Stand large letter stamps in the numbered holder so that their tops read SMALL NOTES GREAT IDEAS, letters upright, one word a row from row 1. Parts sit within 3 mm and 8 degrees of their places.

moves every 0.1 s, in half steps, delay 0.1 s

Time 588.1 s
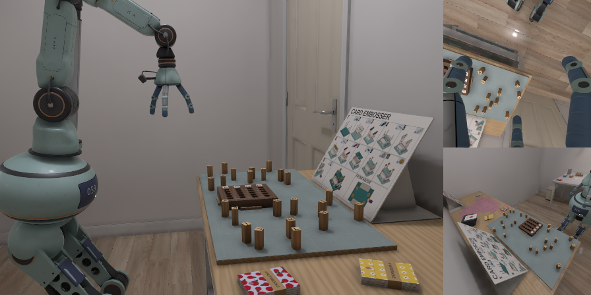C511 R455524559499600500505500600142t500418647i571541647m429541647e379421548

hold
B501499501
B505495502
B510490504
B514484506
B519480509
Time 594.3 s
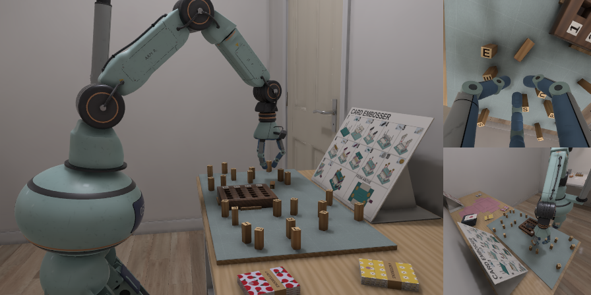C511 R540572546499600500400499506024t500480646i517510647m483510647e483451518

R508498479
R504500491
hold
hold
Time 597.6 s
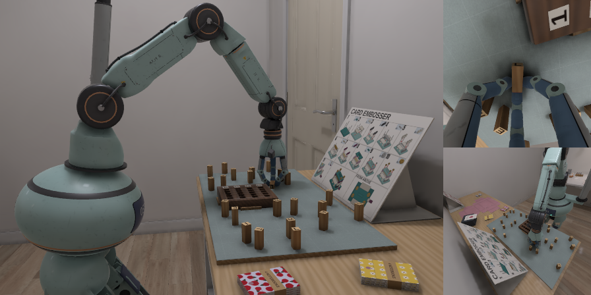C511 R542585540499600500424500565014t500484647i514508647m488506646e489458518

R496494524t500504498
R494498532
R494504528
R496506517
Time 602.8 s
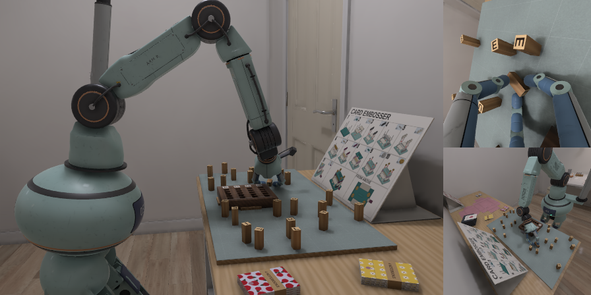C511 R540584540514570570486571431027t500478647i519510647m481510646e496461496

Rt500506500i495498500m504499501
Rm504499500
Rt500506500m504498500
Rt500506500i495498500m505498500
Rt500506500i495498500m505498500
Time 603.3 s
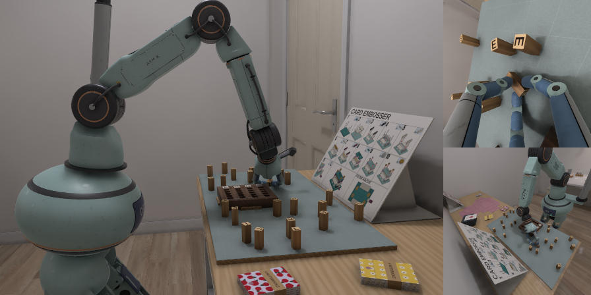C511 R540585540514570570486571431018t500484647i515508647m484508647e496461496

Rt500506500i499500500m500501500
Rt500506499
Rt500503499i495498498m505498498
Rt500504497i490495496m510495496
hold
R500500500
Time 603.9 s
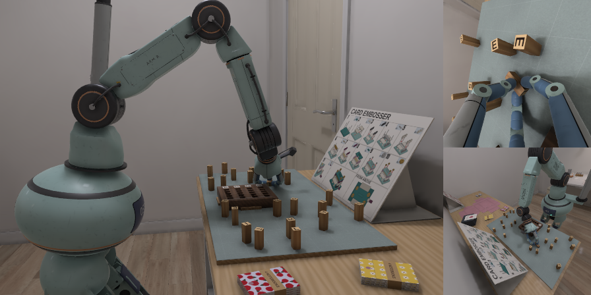C511 R540585541514570570486571431012t500490647i514507647m485508647e496461496

R498492501i492497496m508498497
R498480501
R500462500
R500448500i492498496
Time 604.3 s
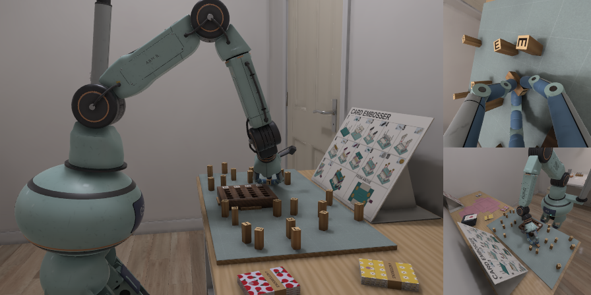C511 R540583541514570570487571431010t500491646i513506647m486507647e494460496

R500456500
R501474502
R501488502t500502500i491499497
hold
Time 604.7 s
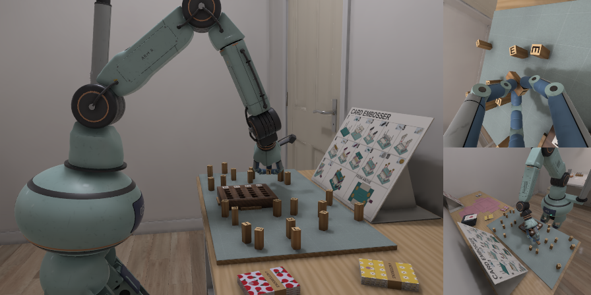C511 R540574541514570570486571431010t500491646i513506647m486507647e490453496

Rm509498497
Rt500501499i491498496
Rm509498496
R502500499499496503500
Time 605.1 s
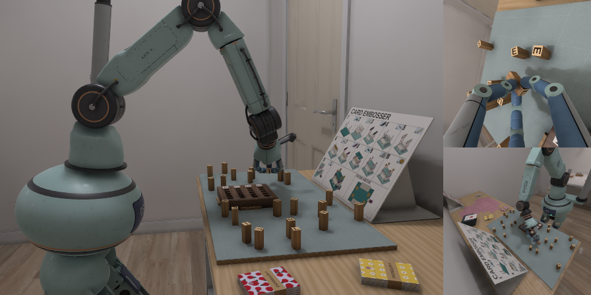C511 R540573541514570570486571431010t500491646i513507647m485507647e489453496

R503500501500492507500
R505502504497482518500
R504502507492472529500
R505502508484466534500
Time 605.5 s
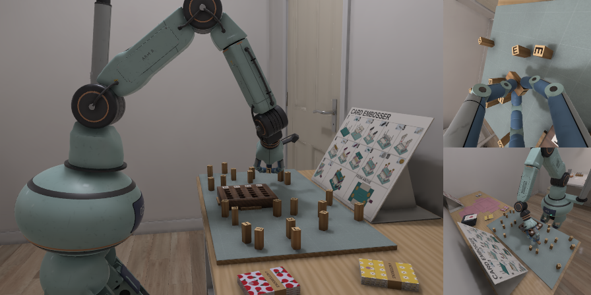C511 R540573541504571570487570430011t500491646i513507647m486507647e491455496

R506502510471464537500t500501500m509499496
R506504510458466534500t500500501
R505504511450468529500
R503502512444472519500
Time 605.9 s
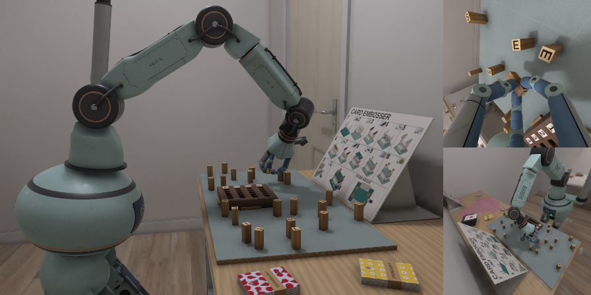C511 R540574543467580550491550414011t500491646i513507647m486507647e497465503

R502502515434476509500t500500499
R501502516430482495500
R498502515429486481500
R498502515429488467500
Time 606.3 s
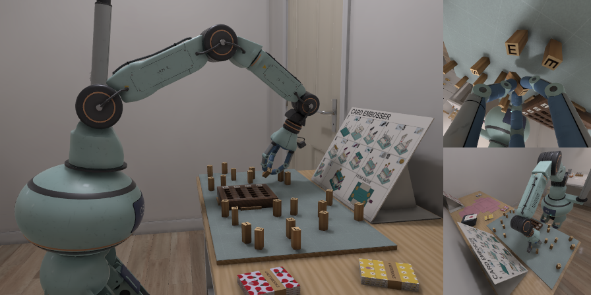C511 R540575544455589503504506400011t500491646i513507647m486507647e499473518

R496504517434490456500
R495502515445494450500
R496502512456496450500
R495502508473496465500
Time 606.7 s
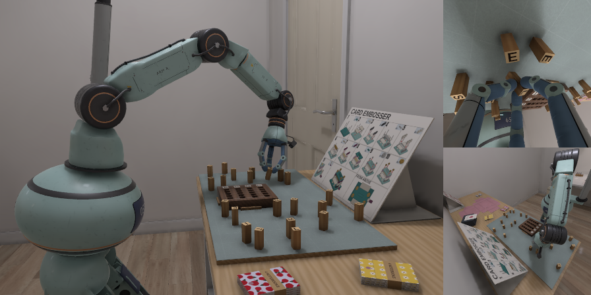C511 R541575545482588456504456410011t500491646i513507647m486507647e491472534

R496504505485498481500
R498510501495500492500
R499516498
hold
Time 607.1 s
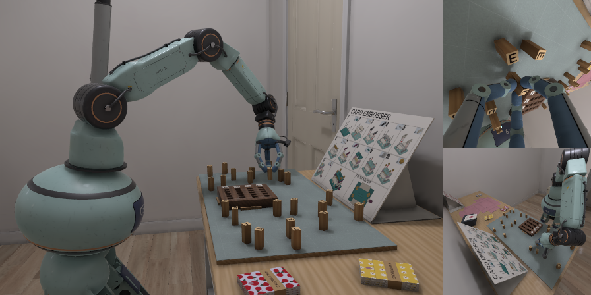C511 R541576546499583444496444418011t500491646i513507647m486507647e488472539

hold
hold
R500506500
R499512498
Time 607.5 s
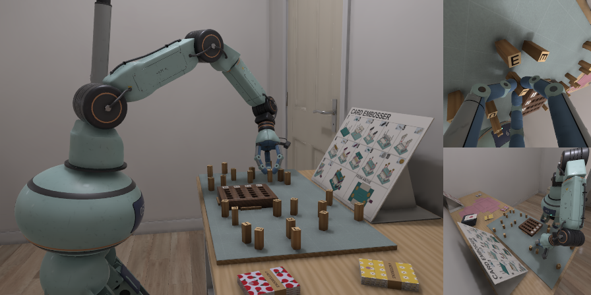C511 R541578546499583444496444418011t500491646i513507647m486507647e488472539

R499512498
R499508498
R502506499
Ri493498497m507499497
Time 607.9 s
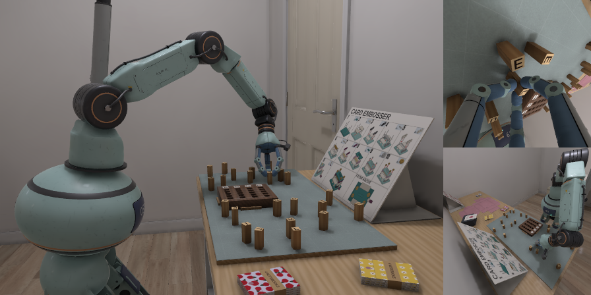C511 R541580546498583444496444418011t500491646i513507647m486507647e488473539

Ri497499499m502499499
R498498501t500499500i501501500m499500500
R500492500t500496500i503502500m497501500
R500482500t500494500i504503500m496503500
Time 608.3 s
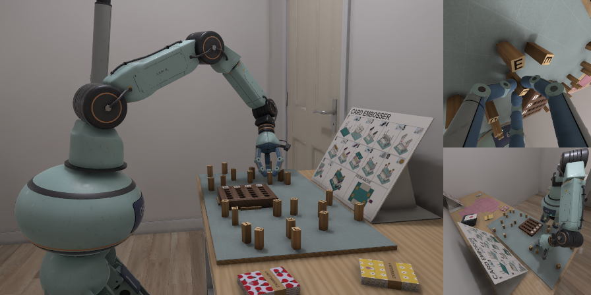C511 R541579546498583444496444418013t500490646i515507648m484508647e488473539

R500462500t500490501i506504499m493505500
R500448500t500491501i504503499m497503500
R499458498m499501500
R500474500i500501500
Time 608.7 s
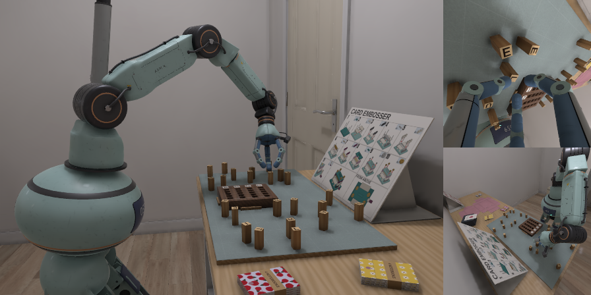C511 R541571546499583444496444417028t500480646i520511647m479512647e487469538

R500488500i499500500
Rm501500500
hold
hold
R502500499504498502500t500502499i497498499m503498499
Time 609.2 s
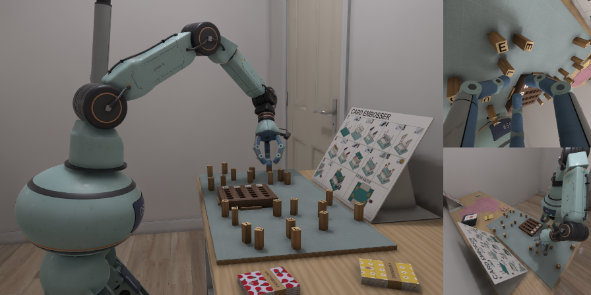C511 R541569546498583444496444417028t500478647i519511647m481511647e486467537

R502500499510498505500t500505499i494497498m506496498
R501502494524498508500t500502499i498499499m502498499
R502506492539496513500t500499501i501500501m499500501
R502506489551496510500
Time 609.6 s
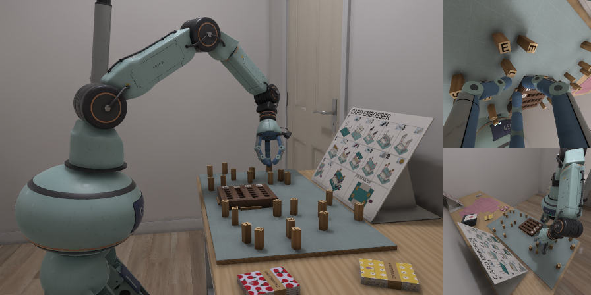C511 R541570545495589455500455411020t500482646i515509645m484509646e486464534

R502506489554496503500i502501501
R501506490550498497500
R500506493541500490500
R501502494525502491500
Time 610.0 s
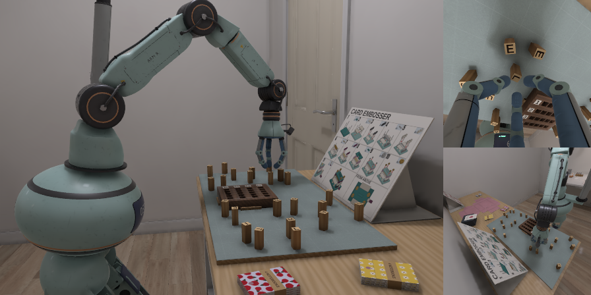C511 R541571544496599491503491400025t500479647i518510647m482510647e485454521

R500500496513502494500
hold
hold
hold
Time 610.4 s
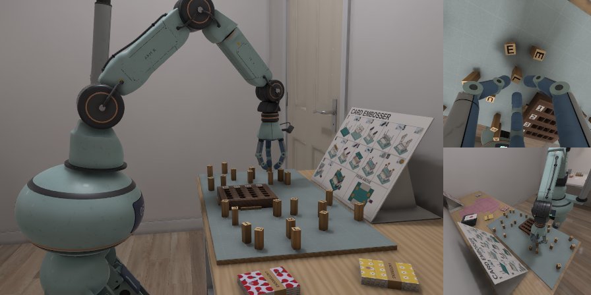C511 R541572544500600500502500400025t500479647i518510647m482510647e483451517

R500512500
R501526502501500502500
R503528501
R502524499t500506500i496498500m505498500
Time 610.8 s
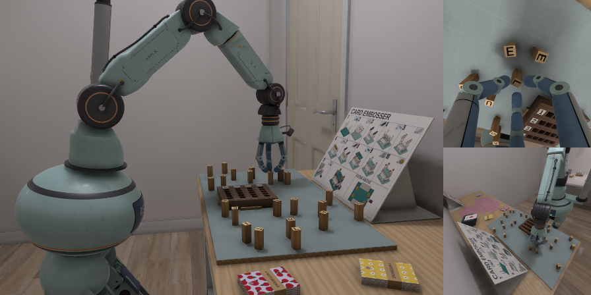C511 R541575544499600500502500400025t500479647i518510647m482510647e484452518

R499516498
Rt500506500i496498500m505497500
R498504501t500506500i495497500m505497500
Rt500503498i496498498m505497497
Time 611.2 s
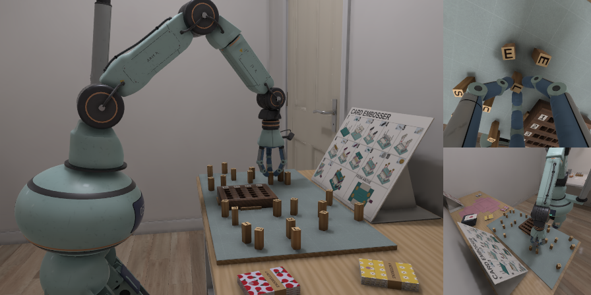C511 R541578544499600500502500400017t500485647i515509647m486508648e486454518

R500502500t500504497i494496496m507497495
R500498500i493497496
R500484500i494497497m506498497
R499468498t500503499
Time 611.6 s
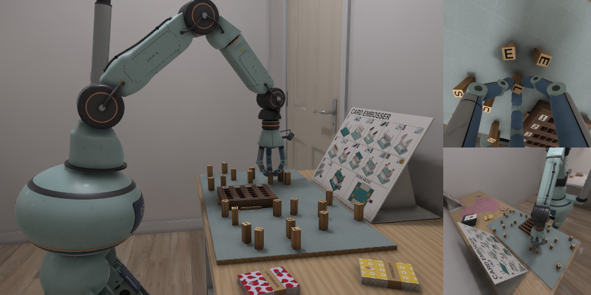C511 R541578544499600500502500400014t500486646i515508646m487507646e486454518

R499450491500494500500
R497440481500482500500
R493444452500454500500
R487456423498426501500
